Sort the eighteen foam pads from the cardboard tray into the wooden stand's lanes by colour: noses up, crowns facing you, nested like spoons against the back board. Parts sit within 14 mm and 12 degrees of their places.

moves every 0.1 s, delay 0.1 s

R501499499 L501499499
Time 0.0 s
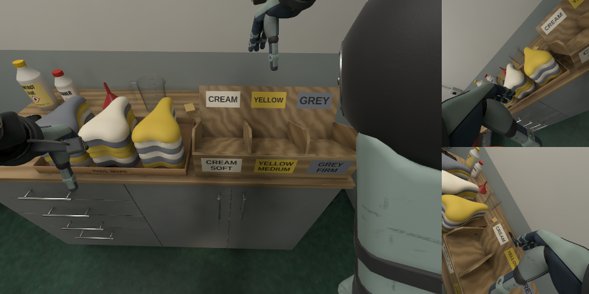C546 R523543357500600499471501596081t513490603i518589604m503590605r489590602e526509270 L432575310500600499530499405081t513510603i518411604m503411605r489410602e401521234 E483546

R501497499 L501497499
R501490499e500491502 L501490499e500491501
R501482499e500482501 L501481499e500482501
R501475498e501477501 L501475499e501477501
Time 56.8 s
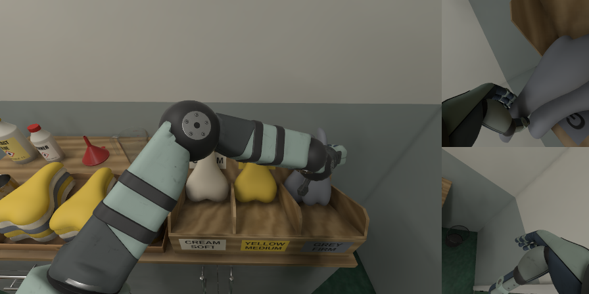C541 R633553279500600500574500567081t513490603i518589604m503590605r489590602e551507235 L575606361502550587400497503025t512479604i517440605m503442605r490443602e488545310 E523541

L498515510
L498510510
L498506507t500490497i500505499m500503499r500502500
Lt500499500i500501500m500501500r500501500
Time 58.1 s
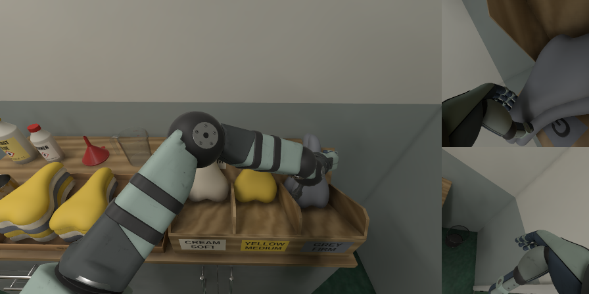C541 R633553279500600500574500567081t513490603i518589604m503590605r489590602e551507235 L575613366502549587400497503050t512491605i517428605m503429605r490431602e490551312 E523541

Li500496500
hold
hold
hold
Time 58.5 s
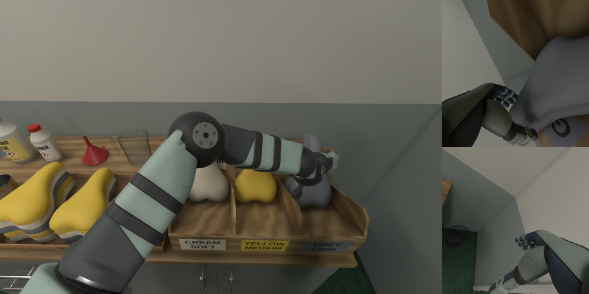C541 R633553279500600500574500567081t513490603i518589604m503590605r489590602e551507235 L575613366502549587400497503064t512499605i518422605m503422605r490422602e490551312 E523541

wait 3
L497499500
hold
L497499500
hold
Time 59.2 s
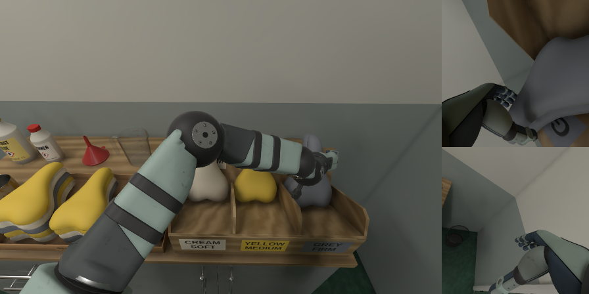C541 R633553279500600500574500567081t513490603i518589604m503590605r489590602e551507235 L575613366502549587400497503064t512499605i518422605m503422605r490422602e489551313 E523541

hold
L498493493t500502500i500498500m501498500r500498500
L497485486499500500500t500503500i500497500m501496500r500496500
L490479480498500500500i500497500
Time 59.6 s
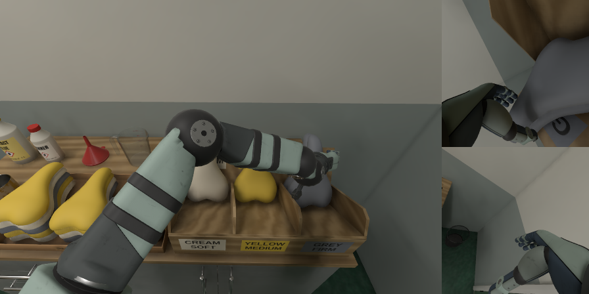C541 R633553279500600500574500567081t513490603i518589604m503590605r489590602e551507235 L574610363502550587400497503068t512501605i518421605m503421605r490420602e488548311 E523541

L479478479495500500500m500498500
L462485487491500500500e463482508
L448494497488500500500e449487514
L441499503487500500500e443491514
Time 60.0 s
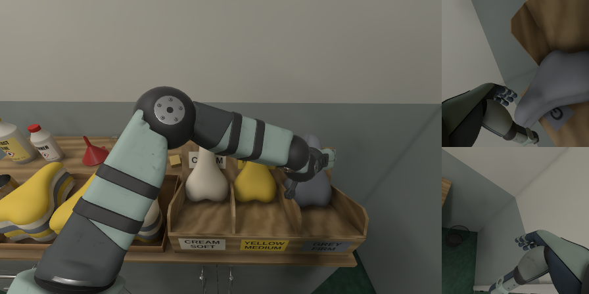C541 R633553279500600500574500567081t513490603i518589604m503590605r489590602e551507235 L563604358501557582400498504071t512502605i518419605m504419605r490418602e479541313 E523541

L440500504486499500500e442494510
L441500503487499501500e442498505
L443499502488500501500
L443499502488500500500
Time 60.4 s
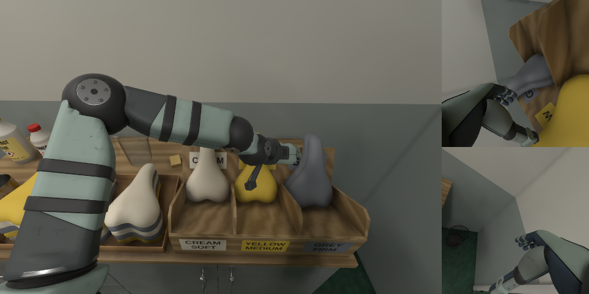C541 R633552279500600500574500568081t513490603i518589604m503590605r489590602e551507234 L536605358501574568400498504071t512502605i518419605m504419605r490418602e448538316 E523541

L442499502488499500500
L442500503488499500500
L442500503488500500500e449514489
L442501503488500501500e452517487
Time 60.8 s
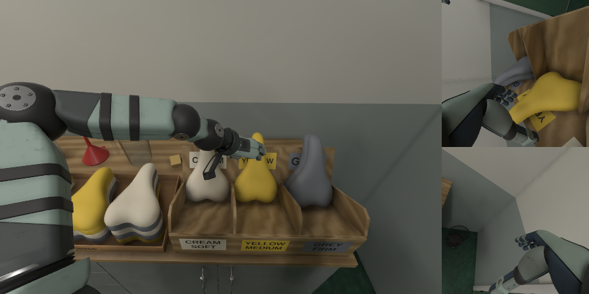C541 R633552279500600500574500567081t513490603i518589604m503590605r489590602e552507235 L514606359501583556400499503071t512502605i518419605m503419605r490418602e430540314 E523541

L443501502489499501500
L443501502489499501500
L443501502489499500500
L443502502489499500500
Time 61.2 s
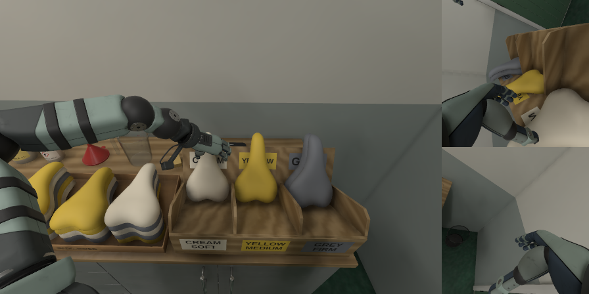C541 R633552280500600500574500567081t513490603i518589604m503590605r489590602e552507235 L490606360501591541400499503071t512502605i518419605m503419605r490418602e411547306 E523541

L444503503489500501500
L444504503489500501500
L444505503490499501500
L443507503490499501500
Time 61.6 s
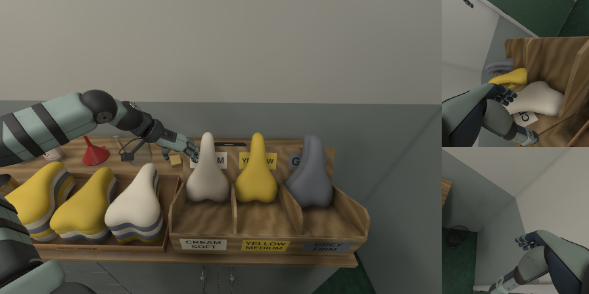C541 R633552280500600500574500567081t513490603i518589604m503590605r489590602e552507235 L466609361501597525400500503071t512502605i518419605m503419605r490418602e400554299 E523541

L444509502490500501500
L446513502490500501500e500503502
L451517502491499502500
L465520502494499502500
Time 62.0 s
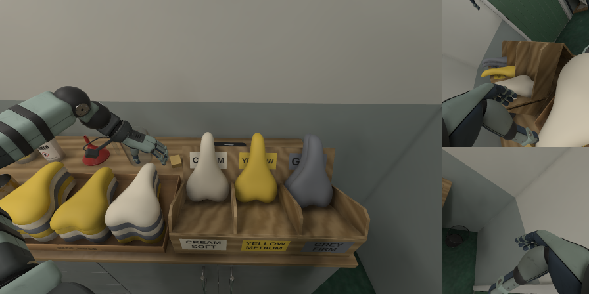C541 R633552280500600500574500567081t513490603i518589604m503590605r489590602e552507235 L443614361502599511400501502071t512502605i518419605m503419605r490418602e397557297 E523541

L480518501497500502500
L492511499499500501500
hold
hold
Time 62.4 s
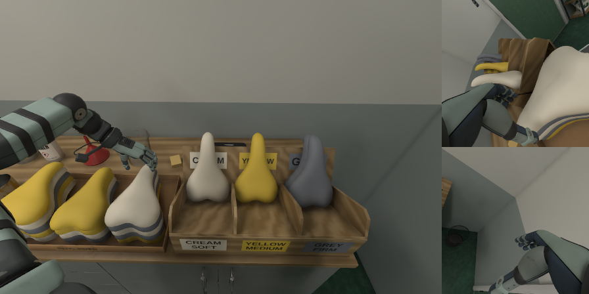C541 R633553280500600500574500567081t513490603i518589604m503590605r489590602e552507235 L435620361500600506400500502071t512502605i518419605m503419605r490418602e398558299 E523541

hold
hold
hold
L502499499
hold
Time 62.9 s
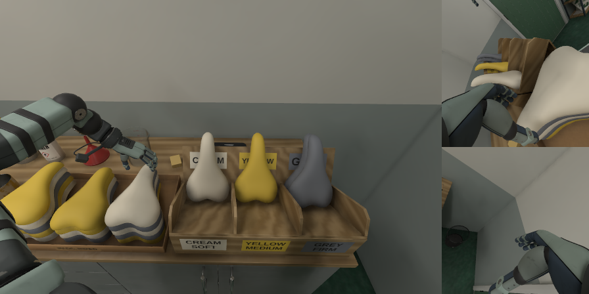C541 R633553280500600500574500567081t513490603i518589604m503590605r489590602e552507235 L435620362500600507400500502071t512502605i518419605m503419605r490418602e398558299 E523541

L502499498
hold
hold
hold
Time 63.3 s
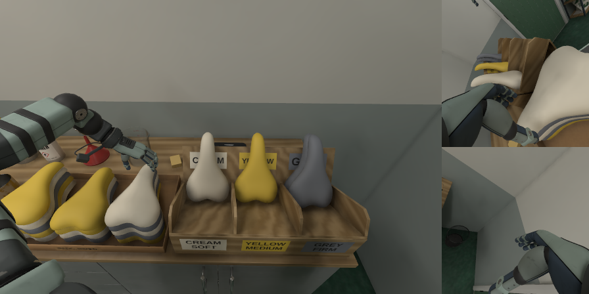C541 R633553280500600500574500567081t513490603i518589604m503590605r489590602e552507235 L435620362500600507400500502071t512502605i518419605m503419605r490418602e398558299 E523541

L500505499
L500512499501500499500
L500519498
L500522498501500499500t500499500i500501500m500502500r500502500
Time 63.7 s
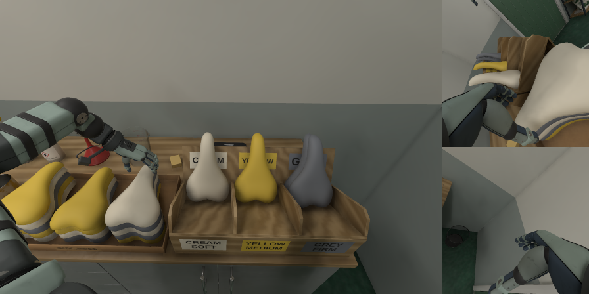C541 R633553280500600500574500567081t513490603i518589604m503590605r489590602e552507235 L435625362501600507400501502071t512502605i518419605m503419605r490418602e397561299 E523541

L500518498501500499500m500501500r500504500
L501511498501500499500t500493501i500504501m500502500r500503500
L501505498t500499500i500501500
Lt500498500i500501500
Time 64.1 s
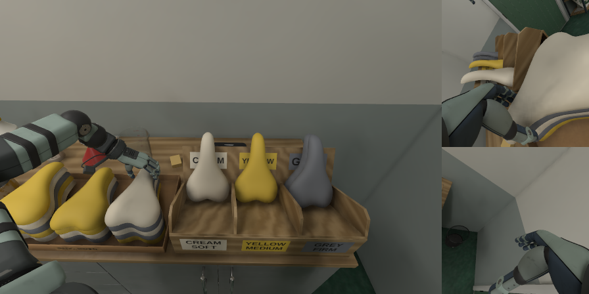C541 R633552280500600500574500567081t513490603i518589604m503590605r489590602e552507235 L435631362502600508400502502066t512499605i518421606m504420605r490422602e396563299 E523541

Lt500491500i500505500m500503500
Lt500501500i500499500m500501500
Lt500499500i500500499m500501500r500502500
Lm500501500
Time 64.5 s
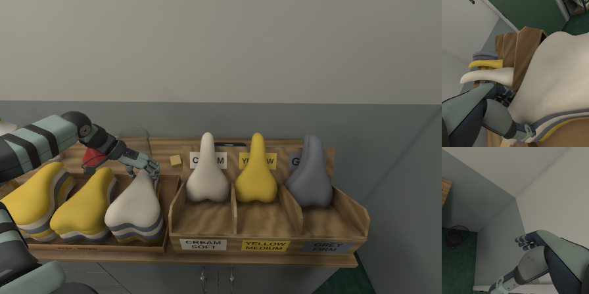C541 R633553280500600500574500567081t513490603i518589604m503590605r489590602e552507235 L435631362502600508400502502062t512497605i518423605m504422605r490422602e396563299 E523541

Lt500498500i500504500m500505500r500505500
Li500506500r500506500
Li500506500m500505500
Lt500498499i500505500m500505500r500505500
Li500506500m500505500r500505500
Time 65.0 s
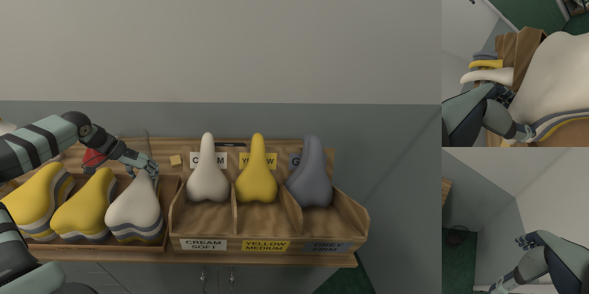C541 R633553280500600500574500567081t513490603i518589604m503590605r489590602e552507235 L435631362502600508400502502055t512495605i517428605m504428605r490428602e396563299 E523541

Lt500498499m500505500r500505500
Lt500501500i501500500m500505500r500505500
Li500499500m500505500r500505500
Lt500493500i500503500m500501500
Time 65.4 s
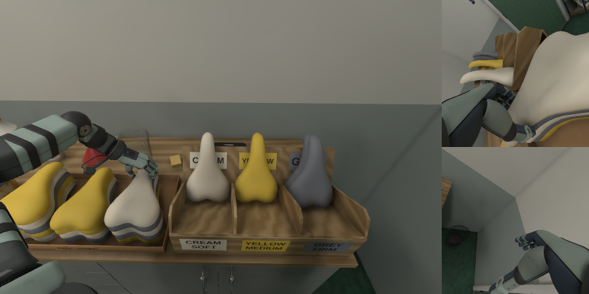C541 R633553280500600500574500567081t513490603i518589604m503590605r489590602e552507235 L435631362502600508400502502051t513495604i518431605m504432605r490434602e396563299 E523541

L500499499t501483499i500508499m500502499
Lt501475497i500512499m500504499r500502500
Lt501476497i500512499m500506499r500503500
L501498498t501476497i499513499m500508499
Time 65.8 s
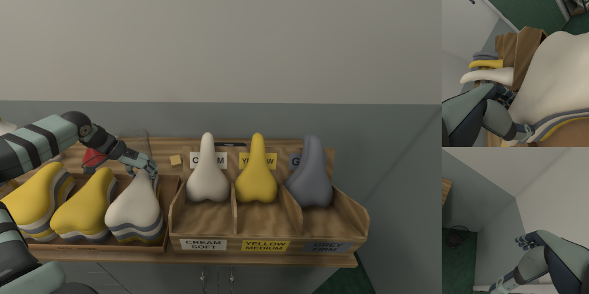C541 R633553280500600500574500567081t513490603i518589604m503590605r489590602e552507235 L435631362502600508400502502047t513491604i518432605m504433605r490435602e396563299 E523541

L501492498i499514498r500504499
L501483498r500505499
L501471498501500500500t502478496m500507498
L502462498503500500500
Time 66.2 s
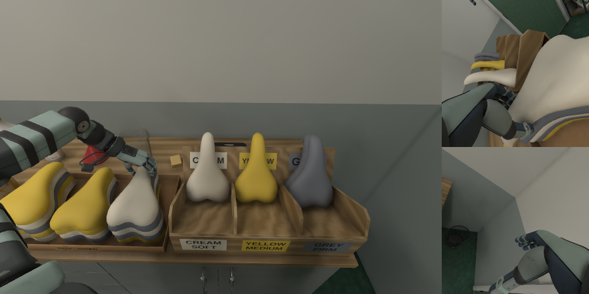C541 R633552280500600500574500567081t513490603i518589604m503590605r489590602e552507235 L435627362502600508400502502044t513490605i517433605m503434605r490437602e396562298 E523541

L506454498508500500500
L510450498513500500500e491502488
L517451498517500500500e491509490
L522455499518501500500t499481496r500504500e493509493
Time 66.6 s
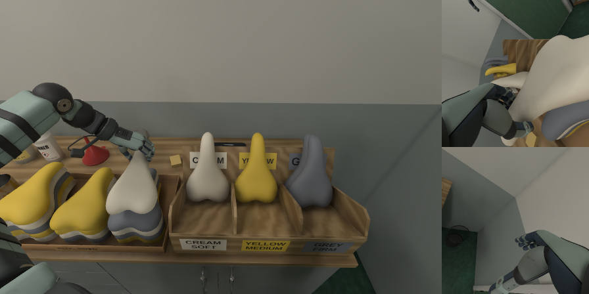C541 R633552280500600500574500567081t513490603i518589604m503590605r489590602e552507235 L438607362502597523400502502041t514488604i517434605m503435605r490438602e394560294 E523541

L527460500518501500500e497508498
L530465501518500500500e499505500
L533469501518500500500e499503500
L535472501518500500500e501499502
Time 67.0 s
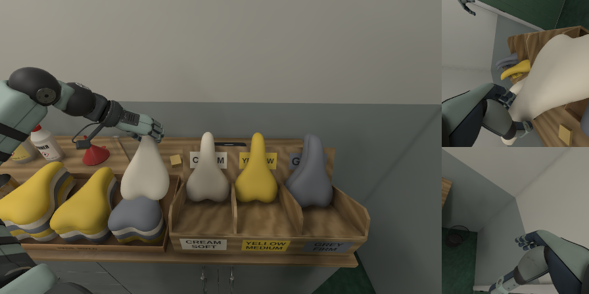C541 R633552280500600500574500567081t513490603i518589604m503590605r489590602e552507235 L450591364502588548400501503039t513487604i517435605m503436605r490439602e391564292 E523541

L538477500518500500500t500479496i500514498m500508499r500505499
L540481501519501500500
L543487501519501500500
L546493501518501500500
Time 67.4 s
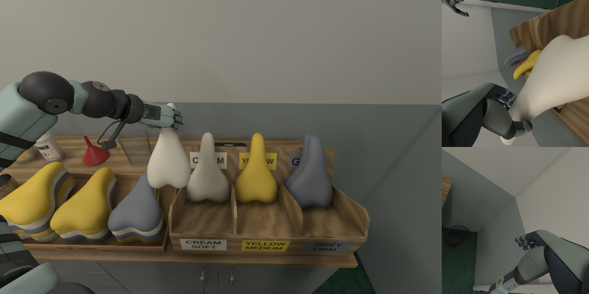C541 R633553280500600500574500567081t513490603i518589604m503590605r489590602e552507235 L466582366502571570400499504036t513486604i517437605m503438605r490440602e392562294 E523541

L547503501517501499500
L546511500515500499500
L535515499510500500500
L522514498506501500500
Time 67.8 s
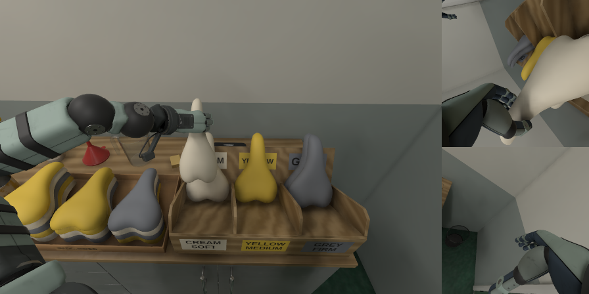C541 R633553280500600500574500567081t513490603i518589604m503590605r489590602e552507235 L485583368502553585400498503034t513485604i517438605m503439605r490441602e397558298 E523541

L510508498
L503502498
hold
hold
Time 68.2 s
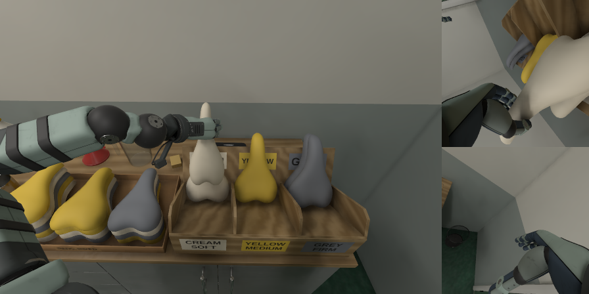C541 R633553280500600500574500567081t513490603i518589604m503590605r489590602e552507235 L489586367503550586400498504032t513484604i517439605m503440605r490441602e400556301 E523541

L500507497t499479495i500513497m501507499r500504499
L500517494
L500529490501499501500
L500536487t500483496i500511498
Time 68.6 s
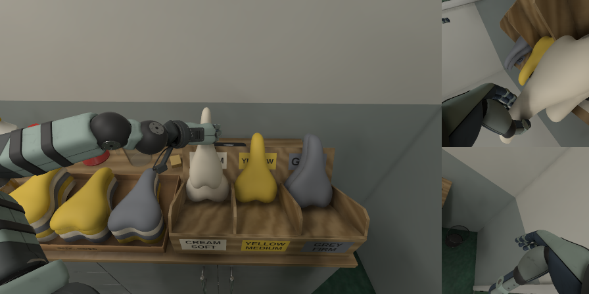C541 R633553280500600500574500567081t513490603i518589604m503590605r489590602e552507235 L489591366503550586400498504030t512483604i517440605m504441605r489442601e399558301 E523541

L499541487501499501500t500486497i501508498m500505499r500503500
L499540491m500504499
L500531500
L501520508r500503499
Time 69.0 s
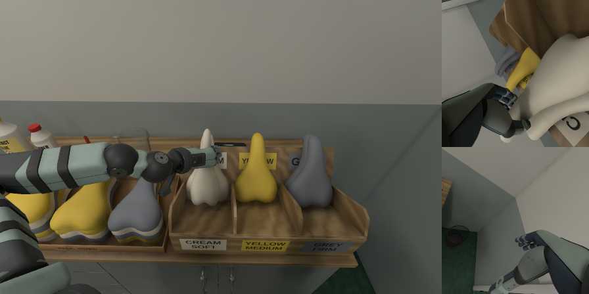C541 R633553280500600500574500567081t513490603i518589604m503590605r489590602e552507235 L489609363501549587400497503029t511483604i518441605m504441605r489443602e398566302 E523541

L501512510
L501507508t500489498i499505499m500503499
L500503503t500496500i500502500m500501500r500501500
Lt500501500i500499500m500499500r500499500
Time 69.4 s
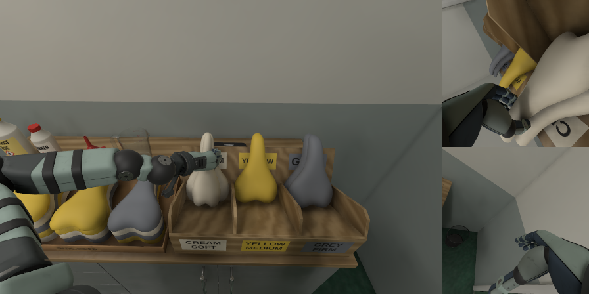C541 R633553280500600500574500567081t513490603i518589604m503590605r489590602e552507235 L489613366501549587400497503029t511483604i518441605m504442605r489443602e399566304 E523541

hold
Lt500501500i500499500m500498500r500498500
Li500499500r500498500
Lt500503500i500497500m500497500r500496500
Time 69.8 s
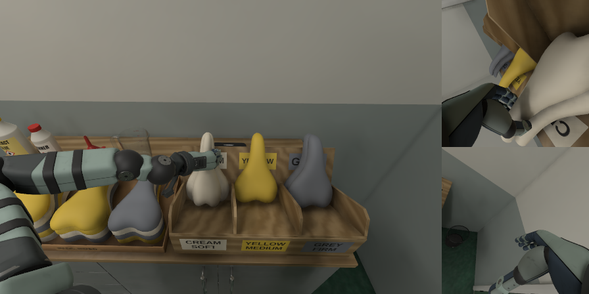C541 R633553280500600500574500567081t513490603i518589604m503590605r489590602e552507235 L489613367501549587400497503033t512485605i518439605m504440605r489441602e399566304 E523541

Lt500506500i500492500m500492500r500491500
Lt500509500i500490500m500490500r500488500
Lt501510500i500489500m500488500r500487500
Lt501509500i500490500m500489500r500489500
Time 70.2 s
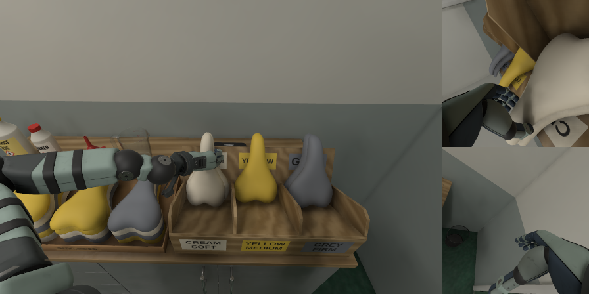C541 R633553280500600500574500567081t513490603i518589604m503590605r489590602e552507235 L489613367501549587400497503052t512493605i518429605m504430605r489429602e399566304 E523541

hold
hold
hold
hold
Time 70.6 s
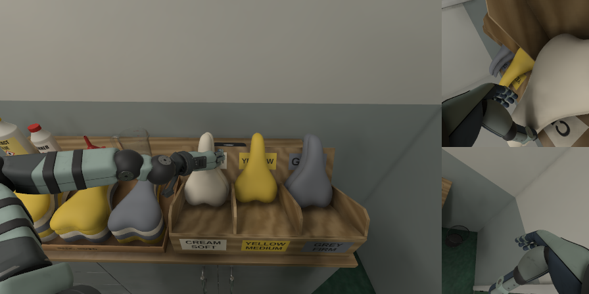C541 R633553280500600500574500567081t513490603i518589604m503590605r489590602e552507235 L489613367501549587400497503064t513499605i518423605m504422605r489423602e399566304 E523541

hold
L500494493t500503500i500496500m500497500r500496500
L500487487
L498479481
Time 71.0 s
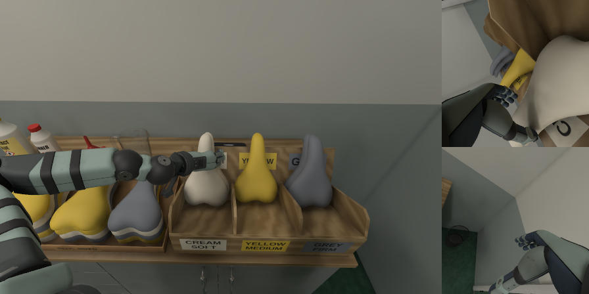C541 R633553280500600500574500567081t513490603i518589604m503590605r489590602e552507235 L489611364501549587400497503069t513502605i518420605m504420605r489420602e398566303 E523541

L495475478497500500500
L486478485491500501500
L476486495486500501500
L468492502483499500500
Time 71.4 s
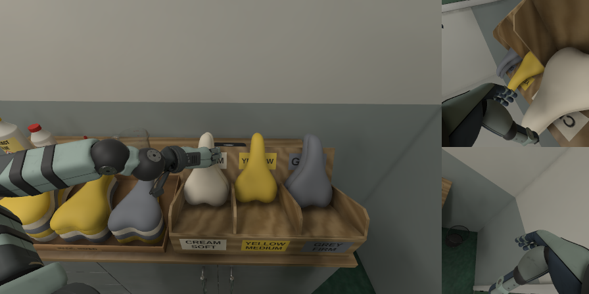C541 R633553280500600500574500567081t513490603i518589604m503590605r489590602e552507235 L483603359501559581400497504071t512503605i518419605m504419605r489419602e394565297 E523541

L464496503482499500500
L461499503482499500500
L460502503482499500500
L459506503482499500500
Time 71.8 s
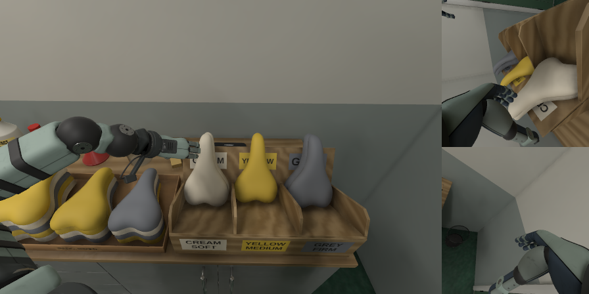C541 R633553280500600500574500567081t513490603i518589604m503590605r489590602e552507235 L469603359501576565400498503071t513503605i518419605m504419605r489419602e391569293 E523541

L459509503482499501500
L459513503482499501500
L460517504482500501500
L463521504482500500500
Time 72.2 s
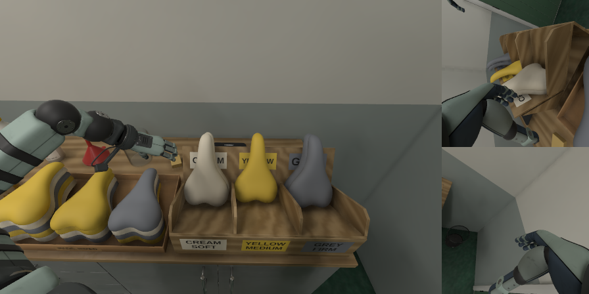C541 R633553280500600500574500567081t513490603i518589604m503590605r489590602e552507235 L449610361500592540400499503071t513503605i518419605m504419605r489419602e390571292 E523541

L466524504483499500500
L472528503483499501500
L479529502484499501500
L488525501488500501500
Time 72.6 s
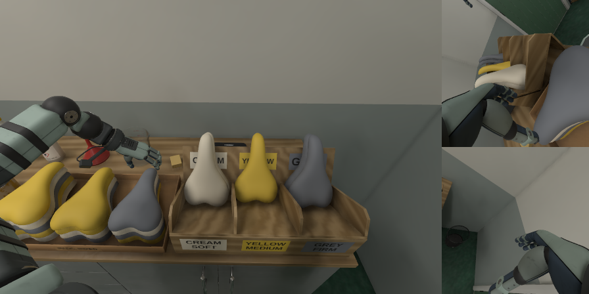C541 R633553280500600500574500567081t513490603i518589604m503590605r489590602e552507235 L438620362500598518400500502071t513503605i518419605m504419605r489419602e393568295 E523541

L495518500492500501500
L498510499496500500500
hold
L500499498500500500500
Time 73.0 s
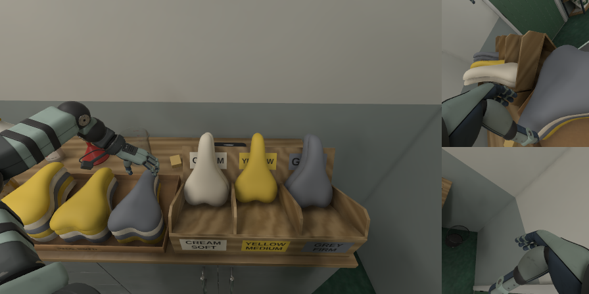C541 R633553280500600500574500567081t513490603i518589604m503590605r489590602e552507235 L435627362500600507400500502071t513503605i518419605m504419605r489419602e396565300 E523541

hold
L501500498
L501506498
L501512498
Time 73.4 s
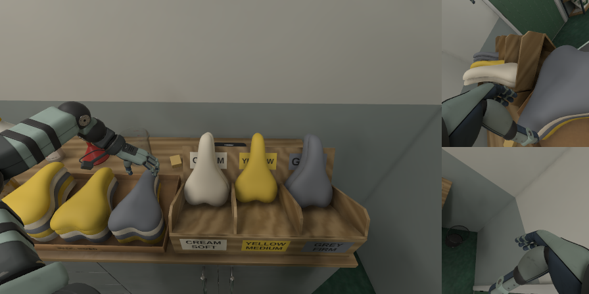C541 R633553280500600500574500567081t513490603i518589604m503590605r489590602e552507235 L435627362500600507400500502071t513503605i518419605m504419605r489419602e397565300 E523541

L500518498501499499500
L500521498501499498500t500499500i500502500m500502500r500503500
L500517498i499501500m499500500
L500511498501500499500t500494501i499504501m500502500
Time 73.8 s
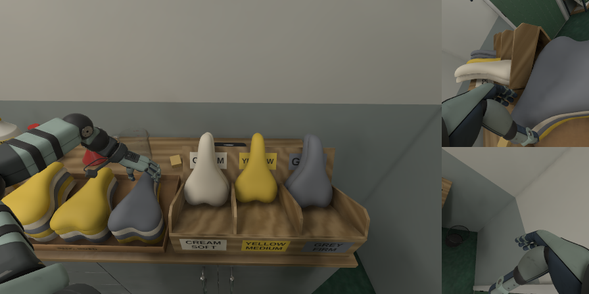C541 R633553280500600500574500567081t513490603i518589604m503590605r489590602e552507235 L435635361501600508400501501070t513502605i518420605m504420605r489420602e396568299 E523541

L501505498t500499500i500501500
Lt500499500i500501500m500501500
Lt500492500i500504500m500502500
Lt500501500i500500499m500501500
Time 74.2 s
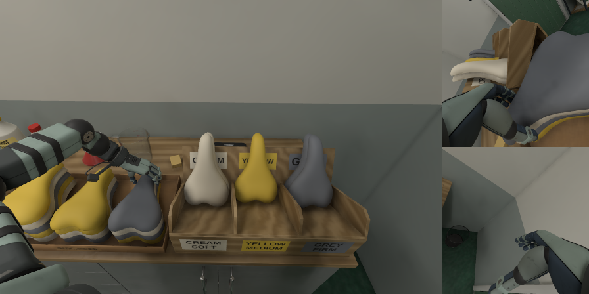C541 R633553280500600500574500567081t513490603i518589604m503590605r489590602e552507235 L435638361502600509400502501066t513500605i518422606m503421605r489422602e395569299 E523541

Lt500499500i500501500m500501500r500502500
Lt500502499m500501500
Lt500498499i500504500m500505500r500505500
Lt500497500i500505500r500506500
Lt500495500m500505500r500506500
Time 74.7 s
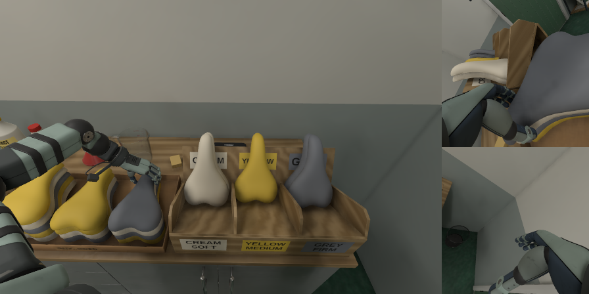C541 R633553280500600500574500567081t513490603i518589604m503590605r489590602e552507235 L435638361502600509400502501061t513497604i518424605m503424605r489424602e395569299 E523541

Lt500495500i500505500m500505500r500505500
Lt500496500i500505500m500505500r500505500
Lt500499500i500501500m500505500r500505500
Lt500501500i500499500m500505500r500505500
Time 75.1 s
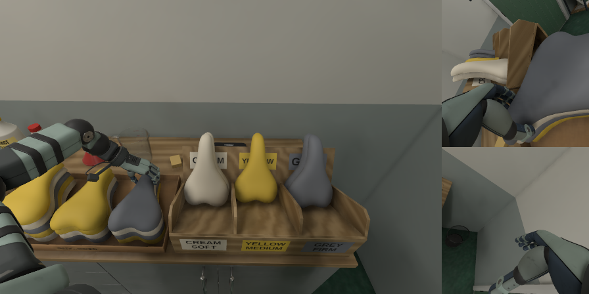C541 R633553280500600500574500567081t513490603i518589604m503590605r489590602e552507235 L435638361502600509400502501051t513493604i517429605m503430605r489431602e395569299 E523541

Lt500493500i500503500m500501500r500503500
Lt501484499i500508500m500502500r500501500
Lt501476497i500513499m500504499r500502500
L500498498m500506499r500503500
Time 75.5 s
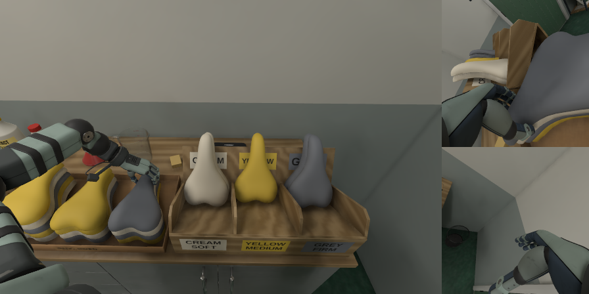C541 R633553280500600500574500567081t513490603i518589604m503590605r489590602e552507235 L435638361502600509400502501049t513492605i517430605m503431606r489434602e395569299 E523541

L501491498t501478496i500513498m500508498
L501482499i500514498r501504499
L501470499
L501459497
